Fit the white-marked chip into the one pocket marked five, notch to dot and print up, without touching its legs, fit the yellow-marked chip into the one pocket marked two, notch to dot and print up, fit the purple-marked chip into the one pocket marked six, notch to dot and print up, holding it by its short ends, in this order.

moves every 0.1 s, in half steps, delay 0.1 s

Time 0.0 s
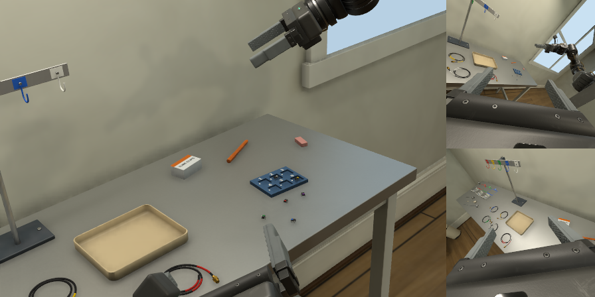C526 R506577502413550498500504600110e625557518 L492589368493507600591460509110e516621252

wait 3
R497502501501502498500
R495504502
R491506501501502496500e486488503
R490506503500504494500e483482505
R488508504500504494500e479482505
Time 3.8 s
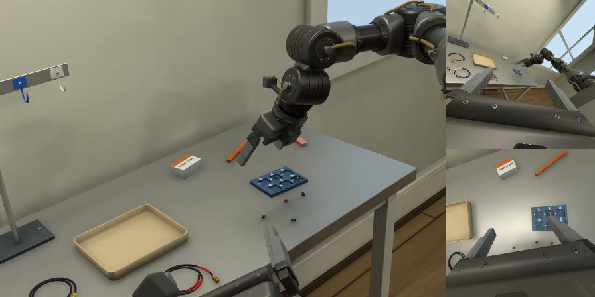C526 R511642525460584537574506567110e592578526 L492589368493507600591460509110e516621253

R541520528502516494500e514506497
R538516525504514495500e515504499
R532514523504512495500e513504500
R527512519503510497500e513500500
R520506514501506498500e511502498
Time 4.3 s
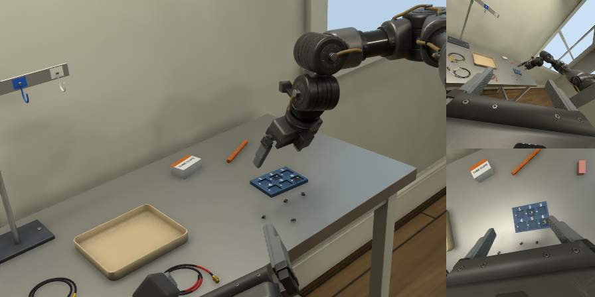C526 R519646532468584543581501558110e596579526 L492589368493507600591460509110e516621253

R516504510501504498500e509502499
R509502505501504498500e502502501
hold
hold
hold
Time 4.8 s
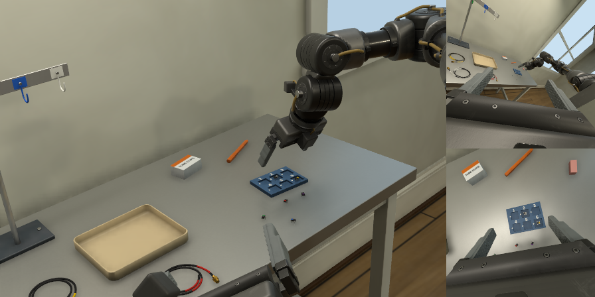C526 R522647533470584544583500556110e597579526 L492589368493507600591460509110e516621253

hold
R495516513500500500460
R490532528500500500460
R484550543500502500460e503518499
R482558549502502501460e499524497
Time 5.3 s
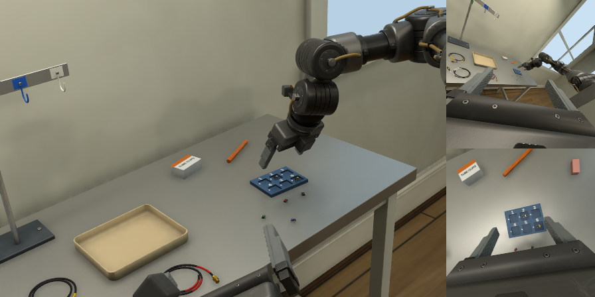C526 R520653538470585544583500555082e597580526 L492589368493507600591460509110e516621253

R483556545502502501460
R488544534500500500460
R491528518499500502467 L501500498
R497516508
R500510500
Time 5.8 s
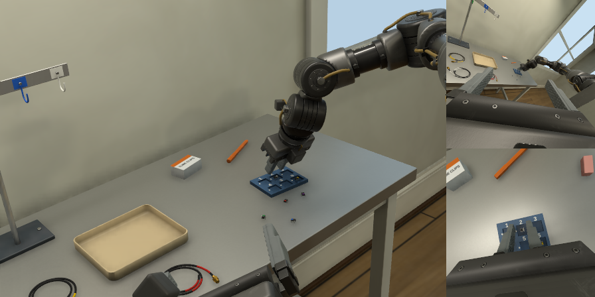C526 R517663545471584545584500555020e595581526 L492589368493507600591460509110e516621252

R500506500
hold
hold
hold
R500506500500498500500
R500512500
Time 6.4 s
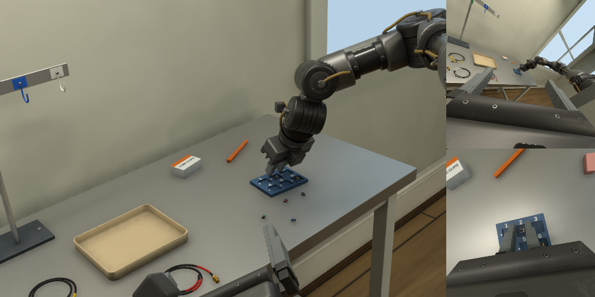C526 R517664545470584545584500555020e595581526 L492589368493507600591460509110e516621252

R500512500500498500500
R500508500
R500504500
R500502500
hold
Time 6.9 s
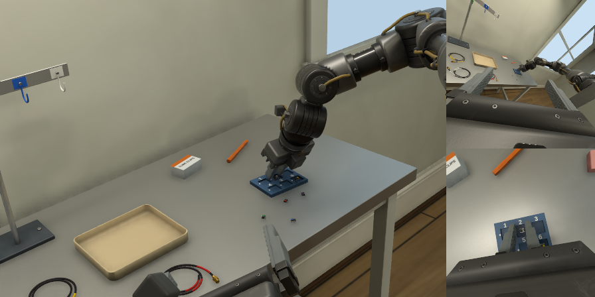C526 R517666545470584545583500556020e594581526 L492589368493507600591460509110e516621252

hold
hold
R501500498500500500489
hold
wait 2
R500500500500500500497
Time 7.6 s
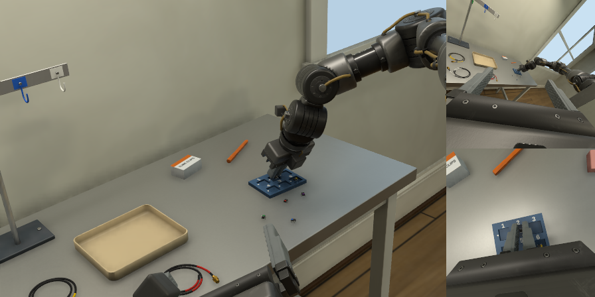C526 R517666545470584545583500556009e594581526 L492589368493507600591460509110e516621252

hold
hold
hold
R505484493
R511472483
R522476470
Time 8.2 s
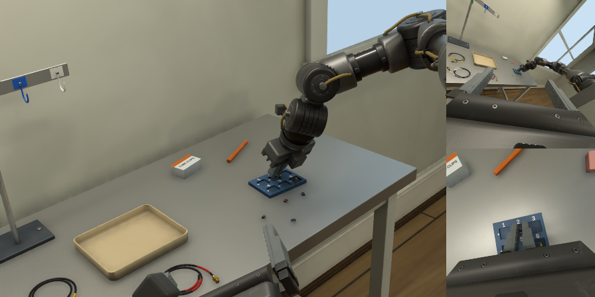C526 R518663544470584545583500556009e597583525 L492589368493507600591460509110e516621252

R527490461
R523502468
R511508481
R505510493
R501508498
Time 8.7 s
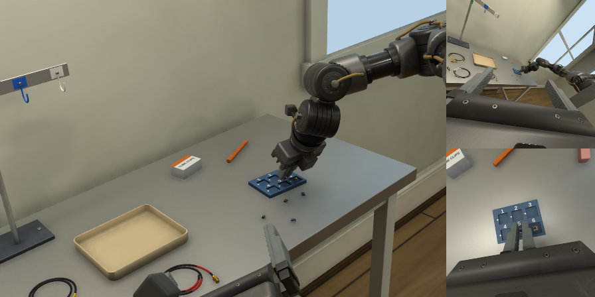C526 R522663537470584545583500556009e600586524 L492589368493507600591460509110e516621252

hold
hold
hold
R497504497
R495508496500498500500
R495510496
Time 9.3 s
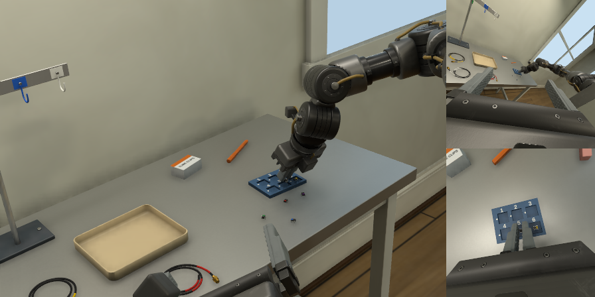C526 R522664537470584545583500556009e599586525 L492589368493507600591460509110e516621252

R497508497
R498504499
R500502500500500500508
hold
hold
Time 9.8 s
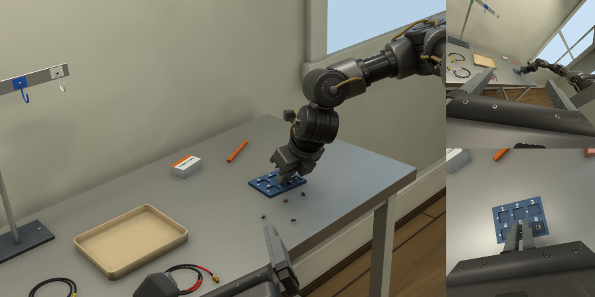C526 R521666537469584545583500556016e599585525 L492589368493507600591460509110e516621252

hold
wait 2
R509486505
R519474511498500499503
R531478520
R534492523499502497500
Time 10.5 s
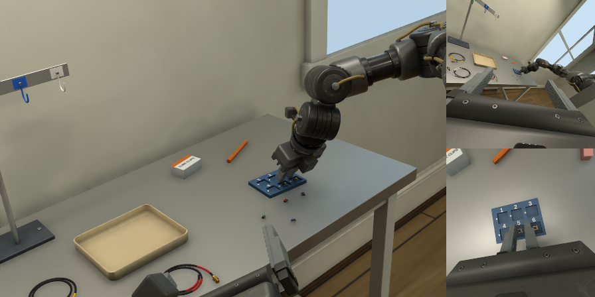C526 R524662538469585544583501556019e605589523 L492589368493507600591460509110e516621252

R527504519
R514508509
R505508504500500500500
R502506501
hold
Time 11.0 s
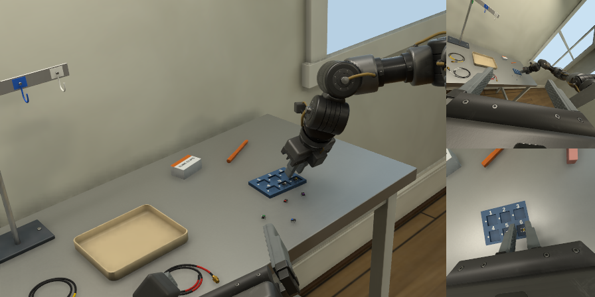C526 R528663541471585544583500556020e609592521 L492589368493507600591460509110e516621252

hold
hold
R500504500500498500500
R500508500500496500500
R502510501
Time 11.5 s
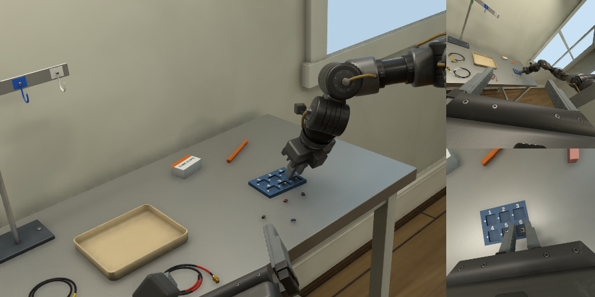C526 R528664541470585543582500557020e610593521 L492589368493507600591460509110e516621252

R500508500
hold
R499502497
hold
R500500500500500500489
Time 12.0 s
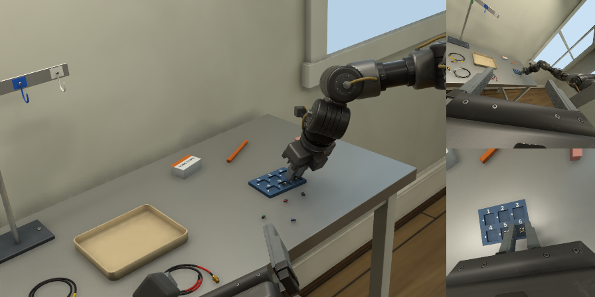C526 R528666541470585543582500557020e610594521 L492589368493507600591460509110e516621252

hold
hold
R500500500500500500497
hold
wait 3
R496486500
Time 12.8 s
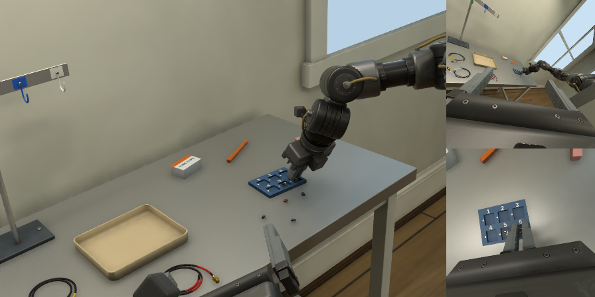C526 R528666541470585543582500557008e610594521 L492589368493507600591460509110e516621252

R489474502
R466474507
R446484512500502500500
R444496513
R457504512
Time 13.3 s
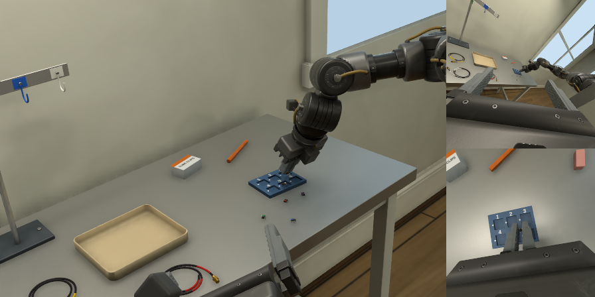C526 R521661543470585543582500557008e599586525 L492589368493507600591460509110e516621252

R476508506
R490508503
R498506499e489490500
R500504500e496492500
hold
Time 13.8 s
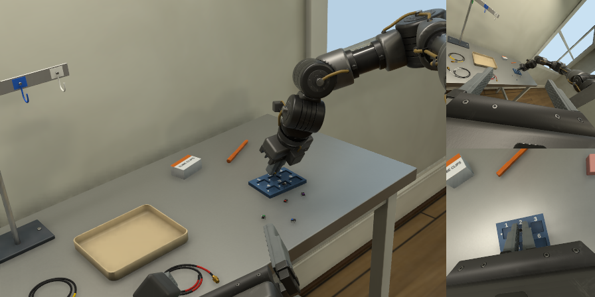C526 R516663544470585543583500556008e594580526 L492589368493507600591460509110e516621253

hold
hold
R500506500
R500512500
R500512500
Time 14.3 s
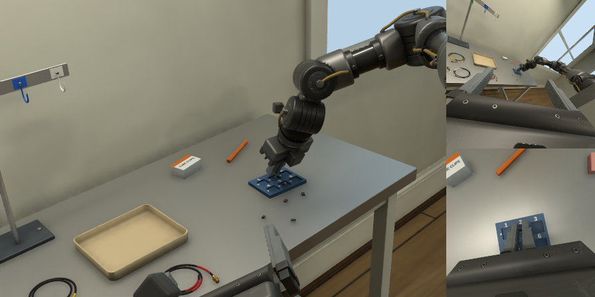C526 R516665544470585543583500556008e593580526 L492589368493507600591460509110e516621252

R500508500500500500509
hold
hold
hold
hold
hold
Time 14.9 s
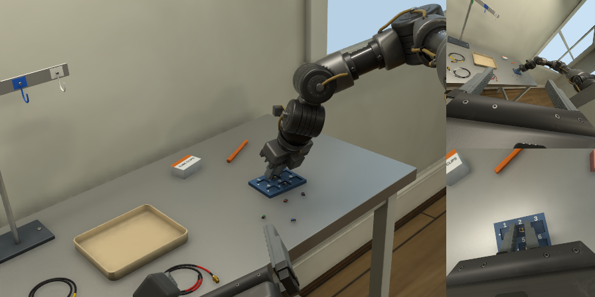C526 R516666544470585543583500556017e592579526 L492589368493507600591460509110e516621252

R501484498498508499500
R503470499498520499500
R507462494494540498500
R514466490493556495500e398406499
R518474485491566495500
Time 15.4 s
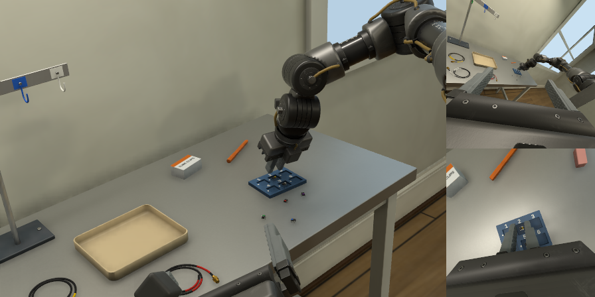C526 R518659544482587546594501535017e581568526 L492589368493507600591460509110e516621252

R521484478491570497505
R524492477488572498500e403436475
R525496477490572498500e416448473
R525500477489572500500e432460475
R524502477489570500500e454474481
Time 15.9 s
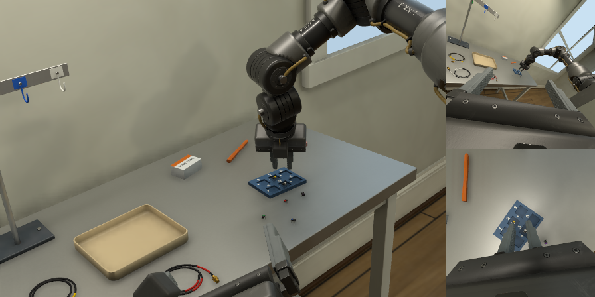C526 R523658538510591540597501475022e560554521 L492589368493507600591460509110e516621253

R522500476490570503500e471484487
R524500475490570505500e482488491
R524500475492570505500e495490496
R522500474493570508500e501490498
R521502472493570508500e513500505
